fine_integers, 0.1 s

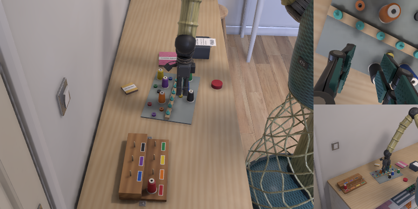R 589 -244 108, 1 1 -100, -36 -93 -1, 44. Base. Camera 1066 863 1080, -23 -71 -67, -95 31 0
58852,-24438,10817,-30794,5682,-168,4409,0,0,0

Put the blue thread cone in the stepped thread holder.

55803,-29129,10581,-30861,5709,-119,4410,-4,0,-1
